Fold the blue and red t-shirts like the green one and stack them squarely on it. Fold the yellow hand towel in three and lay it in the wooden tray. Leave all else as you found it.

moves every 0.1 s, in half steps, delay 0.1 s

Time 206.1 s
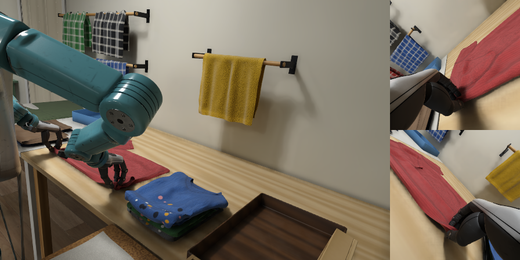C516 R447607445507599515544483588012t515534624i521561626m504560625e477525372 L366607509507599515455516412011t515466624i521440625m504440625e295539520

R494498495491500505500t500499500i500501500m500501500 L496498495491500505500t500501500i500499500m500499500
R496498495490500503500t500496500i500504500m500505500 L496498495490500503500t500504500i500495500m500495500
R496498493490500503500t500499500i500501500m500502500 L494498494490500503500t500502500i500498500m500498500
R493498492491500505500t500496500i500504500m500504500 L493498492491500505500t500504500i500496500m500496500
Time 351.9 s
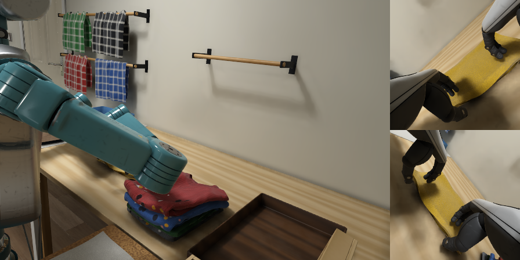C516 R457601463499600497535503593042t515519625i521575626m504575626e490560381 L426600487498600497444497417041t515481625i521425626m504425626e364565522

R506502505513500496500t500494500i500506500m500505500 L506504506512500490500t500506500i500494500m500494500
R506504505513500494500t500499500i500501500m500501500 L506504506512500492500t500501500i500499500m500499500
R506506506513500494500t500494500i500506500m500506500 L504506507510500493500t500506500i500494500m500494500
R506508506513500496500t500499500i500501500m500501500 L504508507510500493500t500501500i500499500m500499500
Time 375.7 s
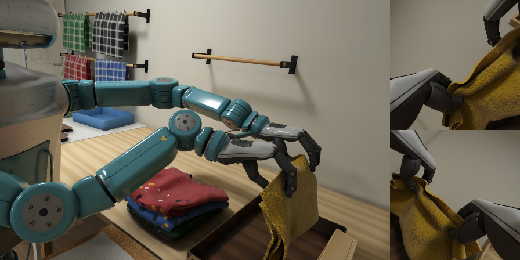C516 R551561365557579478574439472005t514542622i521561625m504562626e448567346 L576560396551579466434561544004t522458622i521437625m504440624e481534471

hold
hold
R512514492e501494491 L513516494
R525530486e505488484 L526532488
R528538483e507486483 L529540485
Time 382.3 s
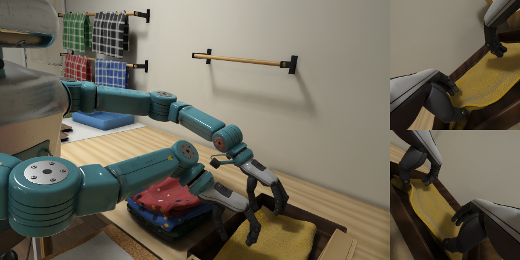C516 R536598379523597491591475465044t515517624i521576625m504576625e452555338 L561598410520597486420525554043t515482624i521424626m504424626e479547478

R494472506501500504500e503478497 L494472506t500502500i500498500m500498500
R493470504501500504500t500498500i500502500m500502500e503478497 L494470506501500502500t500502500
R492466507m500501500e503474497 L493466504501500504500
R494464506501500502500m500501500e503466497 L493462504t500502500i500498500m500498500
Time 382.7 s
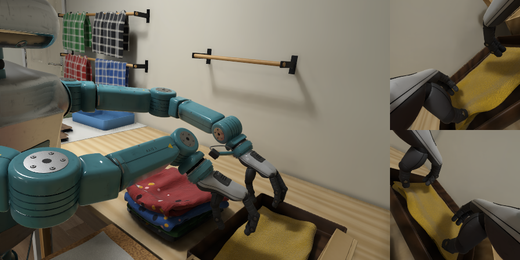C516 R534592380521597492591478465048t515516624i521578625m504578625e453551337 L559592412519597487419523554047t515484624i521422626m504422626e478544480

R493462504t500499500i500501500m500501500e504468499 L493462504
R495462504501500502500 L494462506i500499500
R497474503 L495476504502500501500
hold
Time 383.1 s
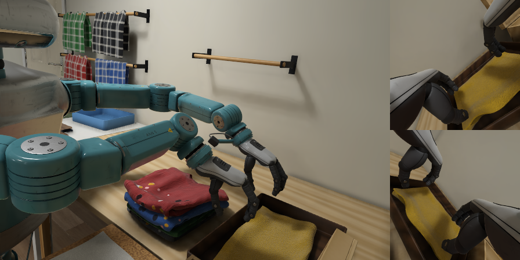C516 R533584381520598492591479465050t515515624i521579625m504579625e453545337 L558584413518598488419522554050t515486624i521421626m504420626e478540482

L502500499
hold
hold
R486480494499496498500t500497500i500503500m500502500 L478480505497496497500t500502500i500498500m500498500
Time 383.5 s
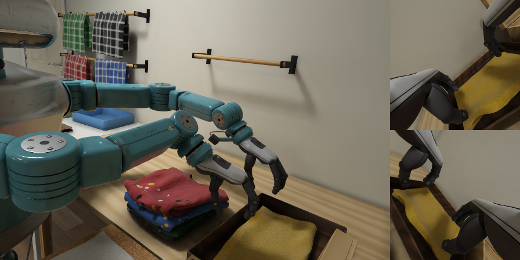C516 R533583381520598492591479465050t515515624i521579625m504579625e453544337 L558583413517598489419521555050t515486624i521421626m504420626e478539482

R471458488498492494500 L457458509496492495500
R464446484498492494500t500492500i500508500m500508500e496466445 L447446512496490495500t500508500i500492500m500493500
R464450484498492494500t500498500i500502500m500502500e495464449 L449448509498490494500t500502500i500498500m500498500
R468452483498490494500t500494500i500506500m500506500 L451452511498490494500t500506500i500494500m500494500
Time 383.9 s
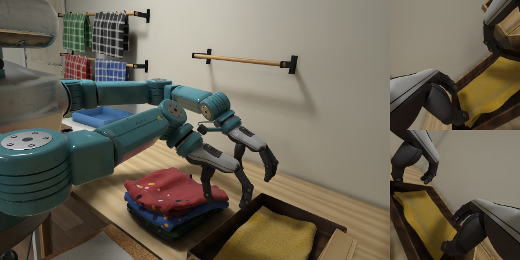C516 R527575379524597492592475470060t515510624i521584625m504584625e453541329 L550575415521597487417525549059t515490624i521416626m504416626e475537489

R466450485499490496500t501498500i500501500m500502500 L449452511497490497500t501502500i500498500m501498500e477476534
R466448485499490496500t501493500i500507500m500507500 L449448511497490497500t501508500i500493500m501493500
R466448485498490494500t500498500i500501500m500502500 L449450511496490495500t500503500i500498500m500498500
R466452483498492494500t500493500i500506500m500506500 L449452509496490495500t500507500i500494500m500493500
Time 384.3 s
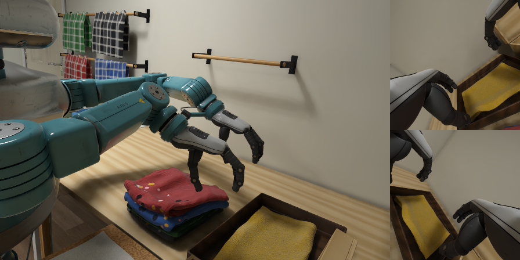C516 R520564376528596493593471477069t515505624i521589625m504589626e451535320 L539564417526596487414529542069t515495625i521411626m504411626e470532496

R466450485498492494500t500498500i500502500m500502500 L449452511499490496500t500503500i500497500m500497500
R466450485498490494500t500493500i500507500m500507500 L449448511499490496500t500508500i500492500m500492500
R469454487499492496500t500489500i500511500m500511500e487476471 L453452510498490494500t500511499i500490499m500489499
R481472491499496498500t500487499m500514500e490480482 L470470505t500512498i500491499m500487499
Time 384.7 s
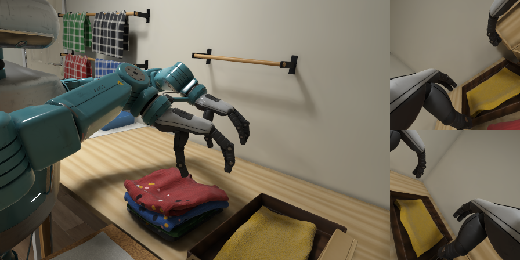C516 R513553372533594494593466484080t515499624i521594625m504594626e449531312 L528553419531594487413534535082t515502625i521404626m504405626e466529501

R493490498i500508499 Li500492498
R500500500t500496499i500504499 Li500495499
Lt500502500
hold
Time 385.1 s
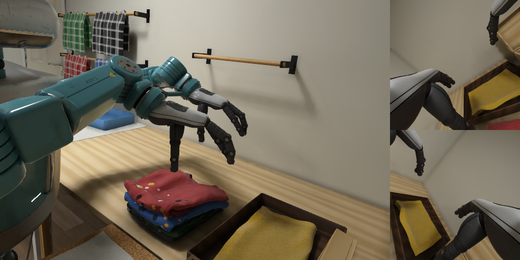C516 R511551372534594495593466485096t515488623i521605624m504606626e448528310 L526551420532594488412535534096t515512623i521394624m504394625e464528502

hold
hold
B500500504
B498500512
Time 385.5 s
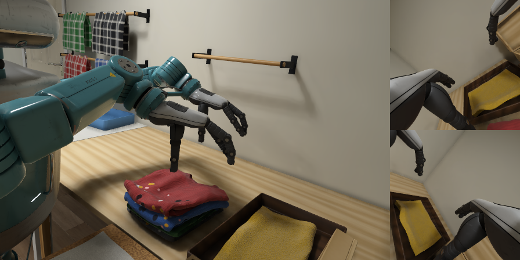C516 R511551372534594495593466485096t515488623i521606624m504606626e448528310 L526551420532594488412534534096t515512623i521394624m504394625e464528502

B497499522
B496499532
B494499542
B493499551
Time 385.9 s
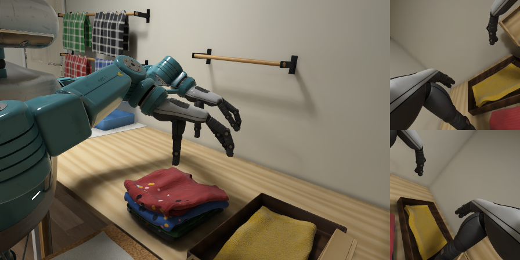C516 R512551383534594497594466492096t515488623i521606624m504606626e452528315 L523551432533594490410534527096t515512623i521394624m504394625e457528508

B492498558
B492498565
B491498570
B490497574
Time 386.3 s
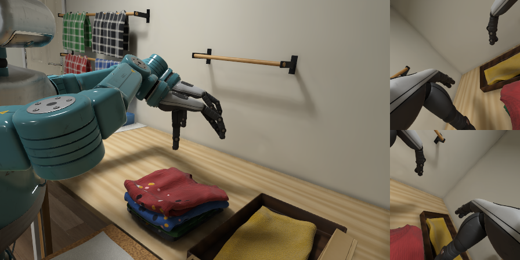C516 R509551411534594504593466510096t515488623i521606624m504606626e463528332 L511551461534594497407535510096t515512623i521394624m504394625e434528523

B490497577
B490497578
B490498578
B490498576
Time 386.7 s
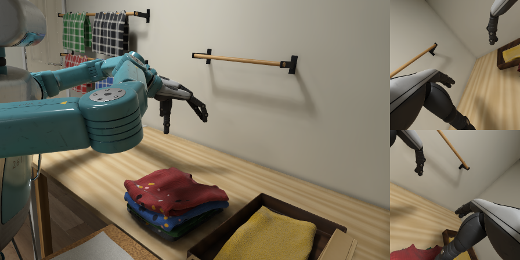C516 R499551445532594511589466532096t515488623i521606624m504606626e472528357 L488551494534594505407535487096t515512623i521394624m504394625e399528536

B490498573
B491498569
B492498564
B492498556
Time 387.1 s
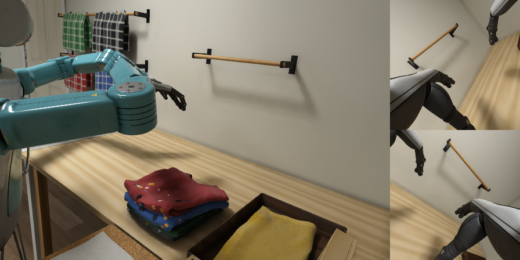C516 R482551473529594518579466550096t515488623i521606624m504606626e475528382 L461551519532594512412535467096t515512623i521394624m504394625e364528540

B493498548
B495499539
B496499530
B497500520
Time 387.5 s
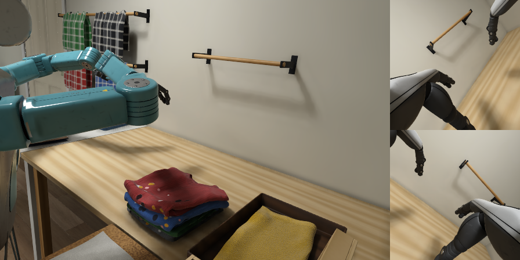C516 R468551489526594522572466561096t515488623i521606624m504606626e474528399 L441551531530594517418535455096t515512623i521394624m504394625e340528538

B499500510
hold
hold
hold
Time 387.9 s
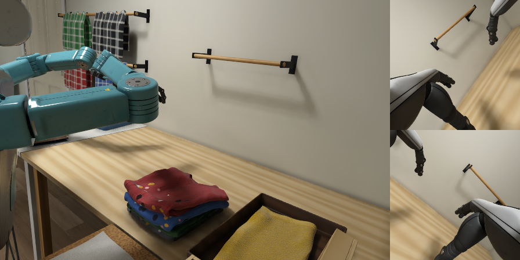C516 R465551492525594523570466563096t515488623i521606624m504606626e473528404 L437551533530594517419534453096t515512623i521394624m504394625e334528537

hold
hold
hold
hold
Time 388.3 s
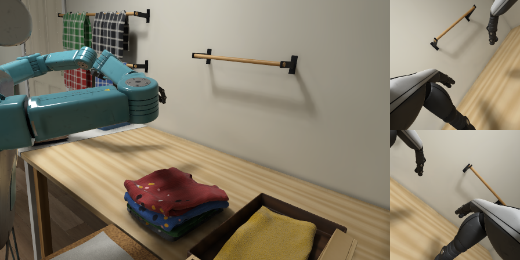C516 R465551492525594523570466563096t515488623i521606624m504606626e473528403 L437551533530594518419534453096t515512623i521394624m504394625e334528537

hold
hold
hold
hold
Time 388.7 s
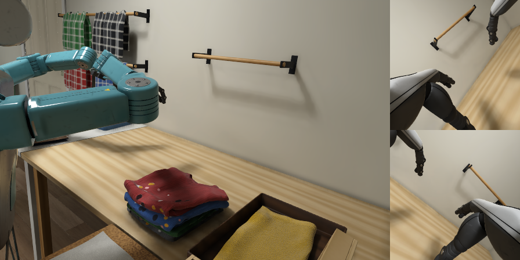C516 R465551492525594523570466563096t515488623i521606624m504606626e473528403 L437551533530594518419535453096t515512623i521394624m504394625e334528537

done
